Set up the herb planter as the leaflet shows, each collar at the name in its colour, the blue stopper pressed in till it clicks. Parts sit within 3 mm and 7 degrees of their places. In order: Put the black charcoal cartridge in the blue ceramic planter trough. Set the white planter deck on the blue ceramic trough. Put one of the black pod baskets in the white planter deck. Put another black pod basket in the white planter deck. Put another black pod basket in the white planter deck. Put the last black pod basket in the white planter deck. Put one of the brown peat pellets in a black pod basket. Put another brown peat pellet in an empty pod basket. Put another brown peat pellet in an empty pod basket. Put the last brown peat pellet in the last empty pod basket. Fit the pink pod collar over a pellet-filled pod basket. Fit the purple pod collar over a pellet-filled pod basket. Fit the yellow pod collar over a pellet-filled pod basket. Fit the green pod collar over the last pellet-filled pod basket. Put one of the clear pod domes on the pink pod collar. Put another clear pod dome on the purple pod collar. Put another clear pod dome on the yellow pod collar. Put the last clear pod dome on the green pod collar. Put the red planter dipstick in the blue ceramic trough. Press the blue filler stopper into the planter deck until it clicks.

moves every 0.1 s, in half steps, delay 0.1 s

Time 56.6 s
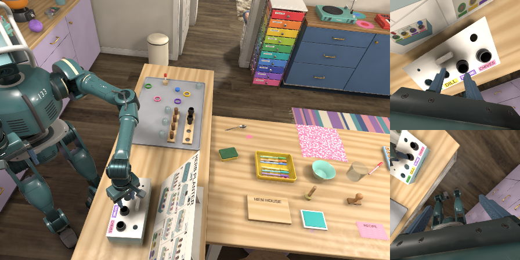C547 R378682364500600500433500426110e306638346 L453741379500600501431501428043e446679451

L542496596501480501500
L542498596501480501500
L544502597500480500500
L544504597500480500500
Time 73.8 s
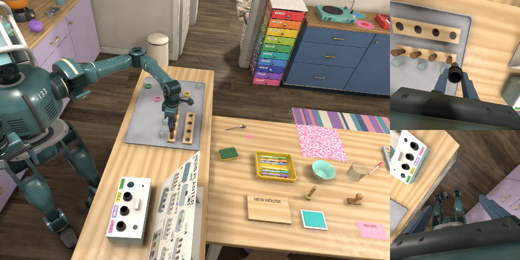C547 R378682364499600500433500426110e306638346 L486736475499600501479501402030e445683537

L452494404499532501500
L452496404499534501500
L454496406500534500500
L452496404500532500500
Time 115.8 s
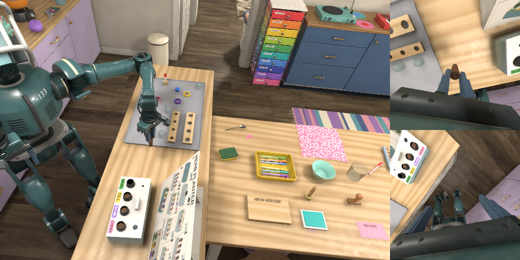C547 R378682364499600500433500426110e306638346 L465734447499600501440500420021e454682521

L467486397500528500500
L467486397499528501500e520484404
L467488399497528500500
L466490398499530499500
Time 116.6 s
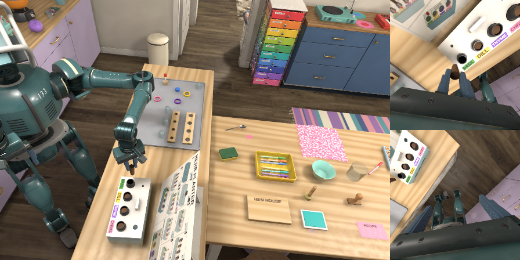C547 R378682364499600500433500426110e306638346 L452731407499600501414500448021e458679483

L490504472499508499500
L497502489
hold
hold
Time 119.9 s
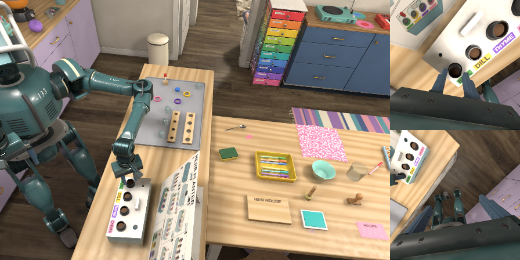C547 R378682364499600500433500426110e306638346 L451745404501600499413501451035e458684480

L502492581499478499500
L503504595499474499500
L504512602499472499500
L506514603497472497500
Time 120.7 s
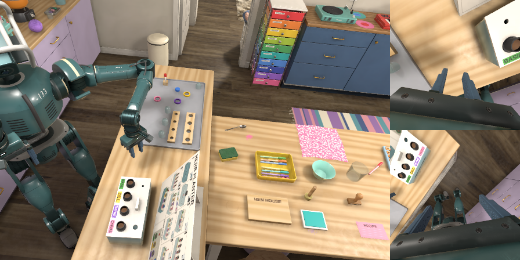C547 R378682364499600500433500426110e306638346 L453747442505600496436500423035e455685519

L510516604500472497500
L510516604500472497500
L511516603500472497500
L513516604498472496500
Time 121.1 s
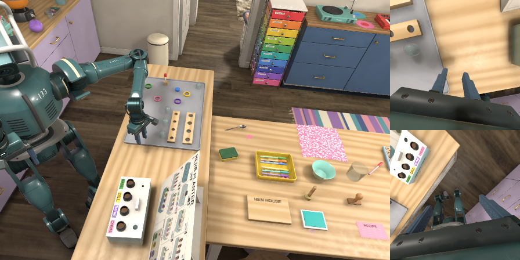C547 R378682364499600500433500426110e306638346 L455750466508600496454500411035e442686542

L513516604498472496500
L513514604500472497500e412498566
Re499498501 L510514604500472497500e410500556
L511514603500472497500e413498548
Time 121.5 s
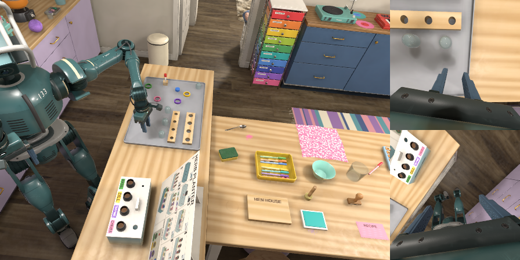C547 R378682364499600500433500426110e306639346 L457754489511599497474500404035e423685559

L513516604501472496500e417492538
L512518606501472496500e422494529
L512514606501472496500e429494521
L512514606501472496500e433496517
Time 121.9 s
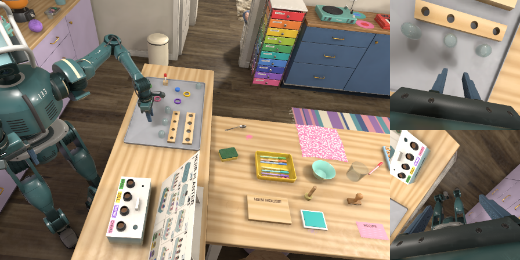C547 R378682364499600500433500426110e306638346 L460757512514599499495500400035e404684567

L509516606500472497500
L509516606500472497500
L507514604501472496500
L506514603501472496500e465504503
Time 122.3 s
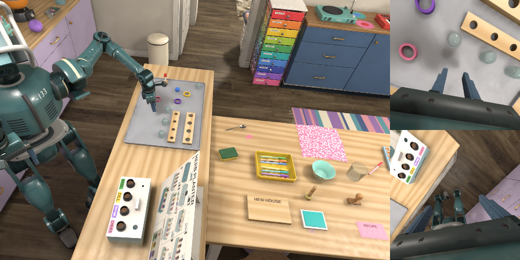C547 R378682364499600500433500426110e306638346 L462761535516599502516500401035e391683570

L504514602501472496500e465508503
L504512590501476496500e480508501
L502510575503480497500e486504501
L502508554501484499500e494504500
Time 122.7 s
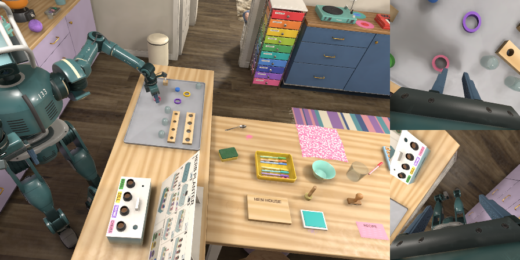C547 R378682364500600500433500426110e306638346 L462764557518598506536499407035e384684571

L500506538501490499500
hold
L499500504
hold
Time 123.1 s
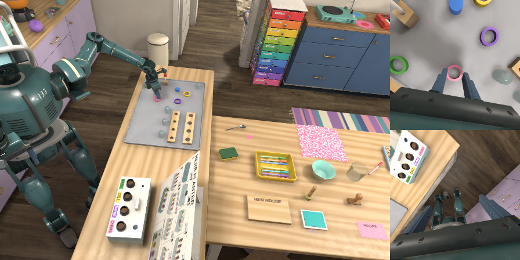C547 R378682364499600500433500426110e306638346 L462765566519598508543500410035e383684571

hold
hold
L500512500500498500522
L500524500
L500526500
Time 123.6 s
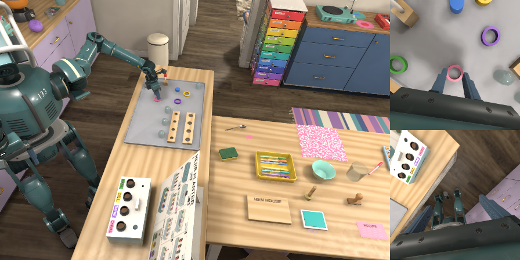C547 R378682364499600500433500426110e306638346 L462768566519598509544500410045e383685571

L500522500
L500512497
hold
L500500500
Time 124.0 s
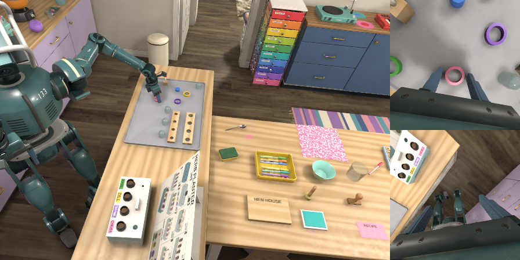C547 R378682364499600500433500426110e306638346 L462771566519598509544500410057e384686571

hold
hold
hold
L500500500500500500484
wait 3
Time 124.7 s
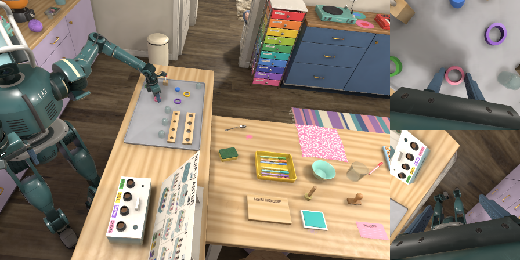C547 R378682364499600500433500426110e306638346 L462771566519598509544500410044e384686571

hold
hold
L500492494
L501476484501502501500
L500470462501508501500e493496502
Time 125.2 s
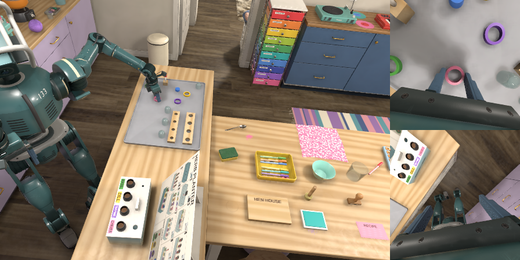C547 R378682364499600500433500426110e306638346 L462768564518598509543500410043e384684571

L500476435500512500500
L501482414500514500500
L500484400500518500500
L498482395500518500500
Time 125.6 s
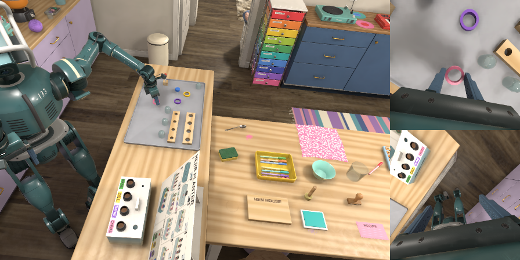C547 R378682364499600500433500426110e306638346 L463764549519598508535500406043e386684570

L498482395500518500500e538502497
L500482394500518500500e551510492
L500484394499518501500e555508491
L498484395499518501500e565508486
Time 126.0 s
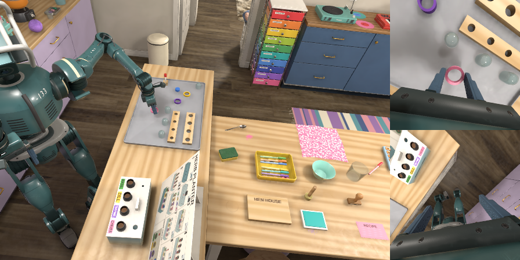C547 R378682364499600500433500426110e306638346 L462760526520598505522501402043e394684570

L497482397500518500500e570506480
L498482395500520500500e578506474
L497482394499520501500
L496482395499518501500
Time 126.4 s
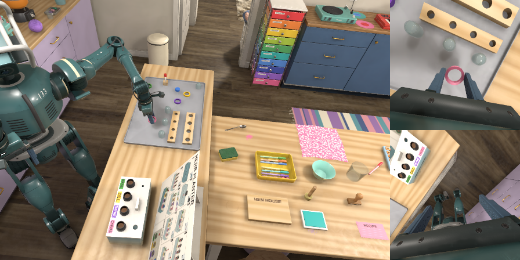C547 R378682364499600500433500426110e306638346 L462755500521598502506500400043e415686563

L496482395500518500500
L496484395500518500500
L496482395499518501500
L493482396499518501500
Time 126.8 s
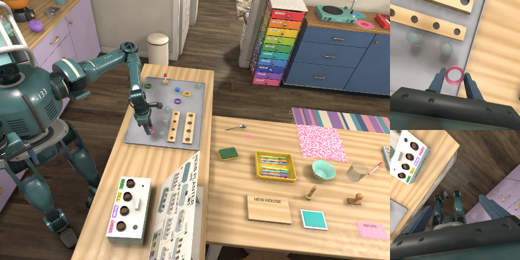C547 R378682364499600500433500426110e306638346 L461752480521598499494501400043e430686554

L493482396500518500500
L494482394500518500500e570494412
L494482394499518499500e561488407
Re497498500 L493482396499518499500e550488404
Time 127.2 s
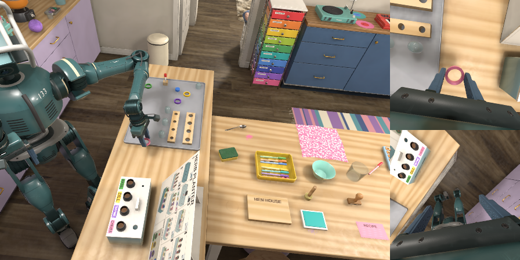C547 R378681364499600500433500426110e306638346 L460748456520598496480501402043e446686535

L491482397499518501500e541488405
L493482396499518501500
L491482394500518500500
L490484396500520500500
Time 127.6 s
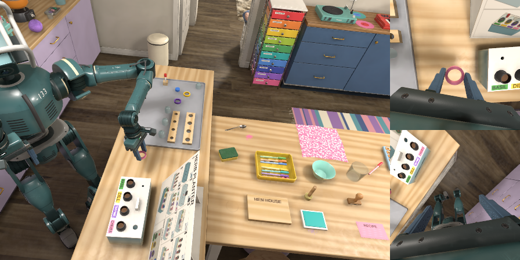C547 R378682364499600500433500426110e306638346 L458743430519598494465501406043e458682508

L490484396497520500500
L490488396497518500500
L488494394500518500500
L488498394500518500500
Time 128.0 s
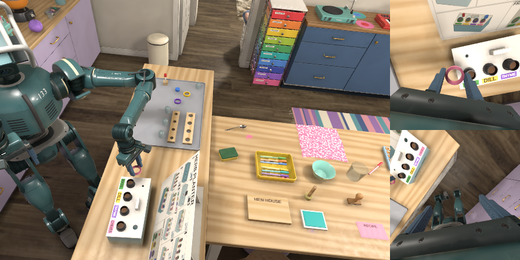C547 R378682364499600500433500426110e306638346 L456741407518598491452501412043e459682486

L488498394497518500500
L488498394497520500500e476494405
L488500394499520499500e469498404
L488500394499518499500
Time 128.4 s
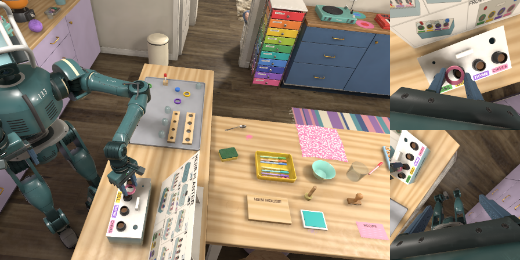C547 R378682364499600500433500426110e306638346 L453741383516598488440500420043e453682464

L487506396499518499500
L489510403499516499500
L491512415497514500500
L493512434497512500500
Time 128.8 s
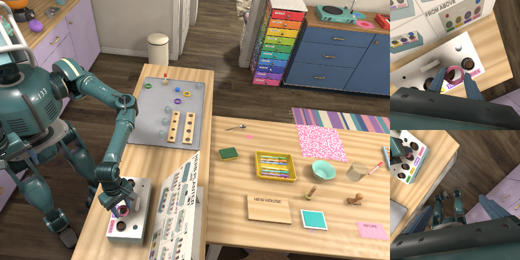C547 R378682364499600500433500426110e306637346 L451742364514598487431500427043e445684449

L495510455499508499500
L499506475499504499500
L501502490
hold
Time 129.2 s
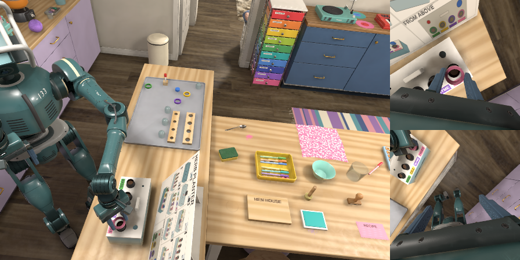C547 R378682364499600500433500426110e306637346 L449744356514598485427500431043e437686439

hold
hold
hold
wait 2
L504504498
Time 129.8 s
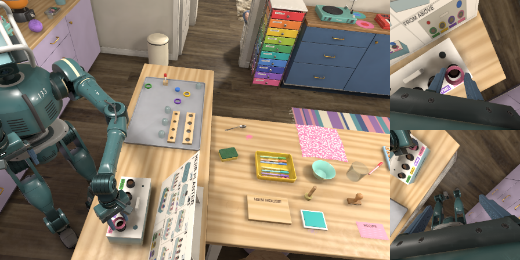C547 R378682364499600500433500426110e306637346 L450744356514598485428500431043e437686439

L507506498
L504510501
L501510501
L500514500
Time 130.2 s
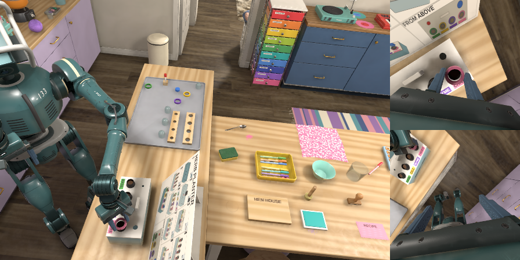C547 R378682364499600500433500426110e306637346 L451745356514598485428500431043e437687438

L500518500
L500522500
L499522499
L499516499
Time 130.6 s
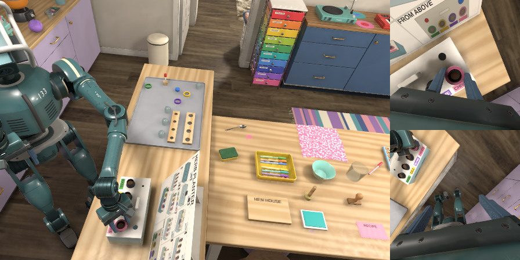C547 R378682364499600500433500426110e306637346 L451749356514598485428500431043e436689438

hold
hold
L500500500500500500514
hold
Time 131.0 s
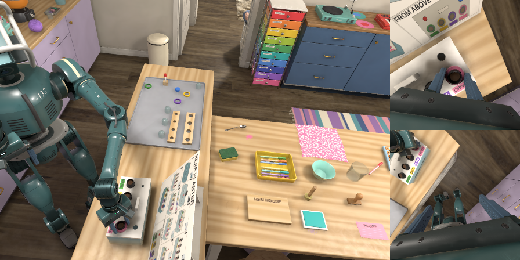C547 R378682364499600500433500426110e306637346 L450750355514598485428500431044e436690438

hold
hold
L500496500
L500480500
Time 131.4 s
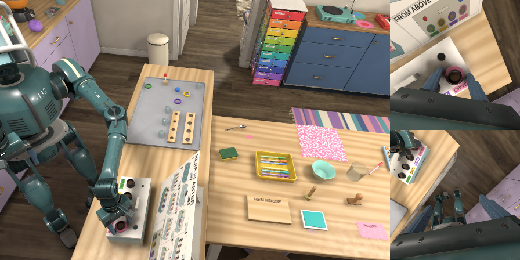C547 R378682364499600500433500426110e306637346 L450750355514598485428500431057e436690438

L501460501
L505456515500498500500
L510464536503492500500
L515478563501486501500
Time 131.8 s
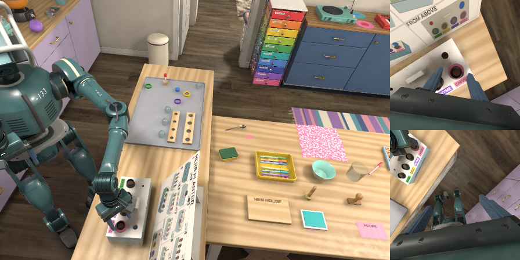C547 R378682364500600500433500426110e306637346 L451742359514598486429500429057e440685442

L519486586501482501500
L523494600503480503500
L523498605503478503500
L522500607503478503500
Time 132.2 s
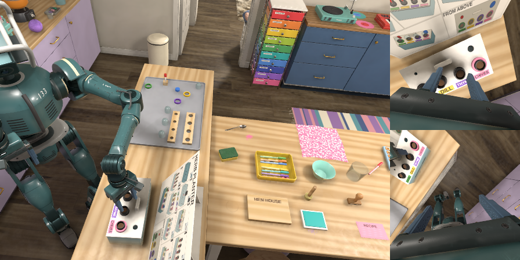C547 R378682364500600500433500426110e306637346 L456740380515598489441500419057e452683461

L523502605503478503500
L523502605504478504500
L522502607504478504500
L522504607502478504500
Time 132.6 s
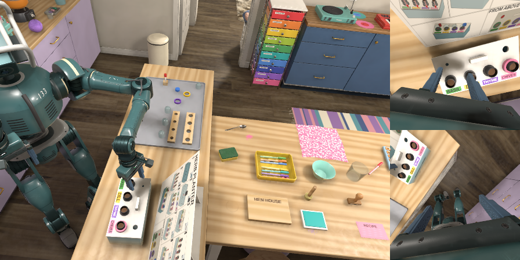C547 R378682364499600500433500426110e306637346 L460740400515599492453500412057e457682476

L523506605502478504500e506494597
L523508605503478503500
L523508605503478503500
L521510604502478504500
